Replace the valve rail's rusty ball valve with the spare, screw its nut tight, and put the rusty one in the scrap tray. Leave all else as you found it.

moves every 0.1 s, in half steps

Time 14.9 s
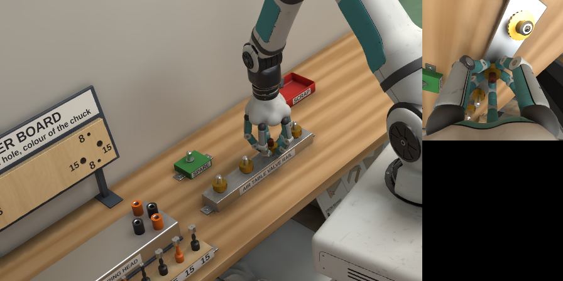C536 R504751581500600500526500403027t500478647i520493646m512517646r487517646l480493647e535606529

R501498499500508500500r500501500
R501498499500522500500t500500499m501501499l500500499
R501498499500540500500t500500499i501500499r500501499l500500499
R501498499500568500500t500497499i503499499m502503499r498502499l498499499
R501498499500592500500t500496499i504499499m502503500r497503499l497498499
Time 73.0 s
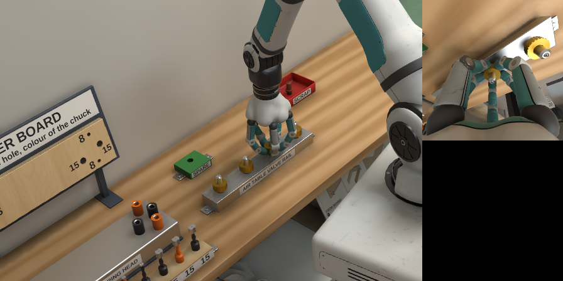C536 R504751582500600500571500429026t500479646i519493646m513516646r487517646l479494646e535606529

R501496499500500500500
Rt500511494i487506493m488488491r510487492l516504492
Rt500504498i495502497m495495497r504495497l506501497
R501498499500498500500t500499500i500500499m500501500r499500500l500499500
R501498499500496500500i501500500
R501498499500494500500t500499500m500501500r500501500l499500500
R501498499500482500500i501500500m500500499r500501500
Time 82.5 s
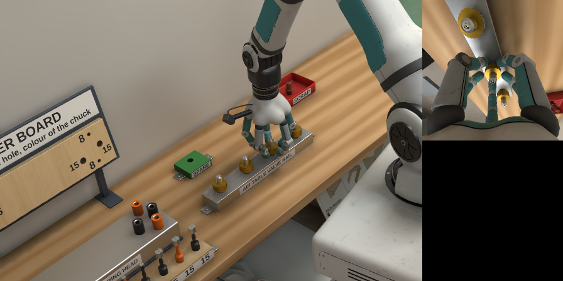C536 R504751581500600500540500592038t500473647i525491646m516522647r484521646l474492647e535606529

R503500500500398500500
R501498499500398500500
R501498499500400500500
R501498499500400500500
R501498499500398500500
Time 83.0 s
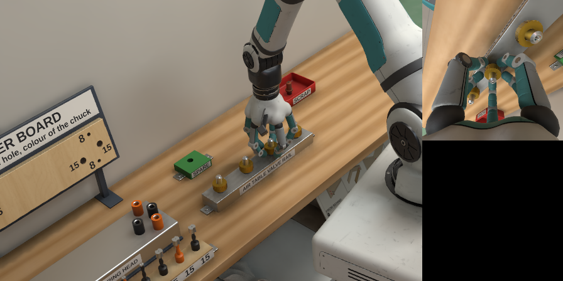C536 R504751581500600500456500590038t500473647i525491646m516522647r484521646l474492647e535606529

R501498499500398500500
R501498499500398500500
R501498499500398500500
R501498499500398500500
R501498499500398500500
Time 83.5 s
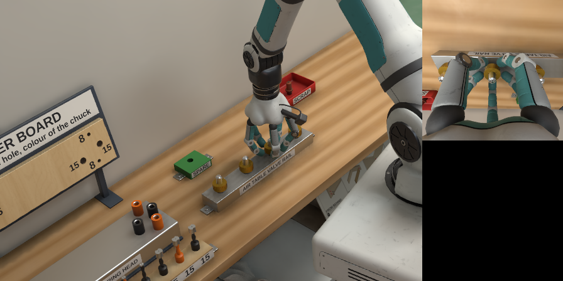C536 R504751581500600500400500505038t500473647i525491646m516522647r484521646l474492647e535606529

R503498500500398500500
R503498500500398500500
R500500500500398500500
R500500500500400500500
R501498499500432500500
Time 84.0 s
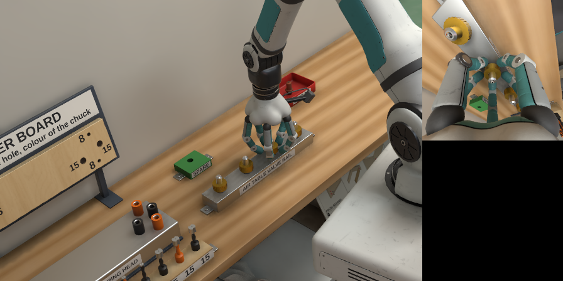C536 R504751581500600500436500423038t500473647i525491646m516522647r484521646l474492647e535607529

hold
hold
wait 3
R501500499
hold
hold
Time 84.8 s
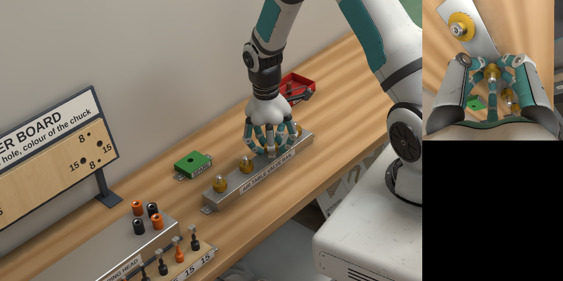C536 R504751581500600500440500420038t500473647i525491646m516522647r484521646l474492647e535607529

hold
Rt500503500i498501500m498497500r502498500l503501500
Rt500505500i496502500m497495500r503496500l505502500
Rt500506500m496495500l505502500
R500498500500502500500t500506500i496502500m496495500r503496500l505502500
R501498499500504500500t500500499i496501500m496495499r501498500l501500499
R501500499500510500500t500500499i498500500m499499499r500500499
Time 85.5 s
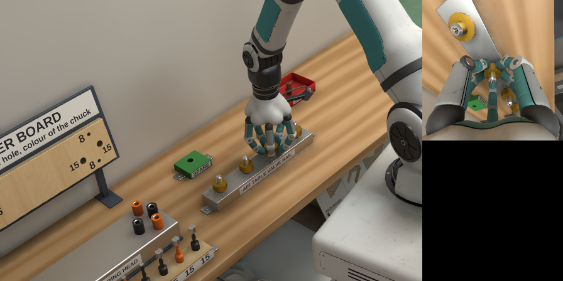C536 R504751582500600500439500421029t500478648i522493647m513518648r487518647l479493647e535607529

R501500499500530500500t500509496i491503496m493491494r506491495l511503495
R500498500501550501500t500517493i483506490m488484489r511484490l520506490
R501498501501574501500t500516493r511484490l520506490
R501498499500596500500m487485489
R501498499500604500500t500515492i482506489m485483488r511483489l520505489
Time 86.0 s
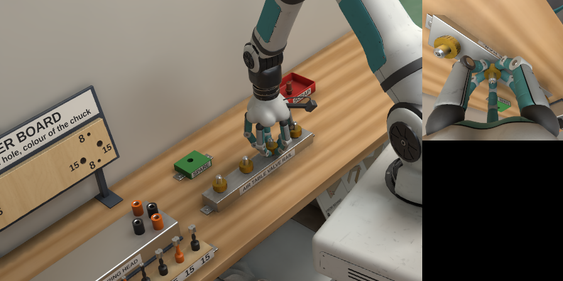C536 R504751582500600500410500457026t500479647i520494646m513516647r488517646l480495646e535607529

R501498499500606500500t500518490i479507487m483481485r513481487l523505486
R501498499500606500500t500519489i478508485m482479483r514479485l525506485
R501498499500606500500
R501498499500606500500i478507486m482480484
R501498499500608500500
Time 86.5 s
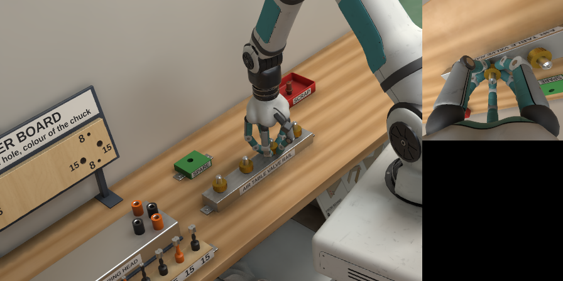C536 R504752581500600500421500561026t500479647i519494646m513516647r488517646l480495646e534607529

R501498499500608500500
R501498499500606500500
R501498499500606500500
R501498499500606500500l525505485
R501498499501606501500
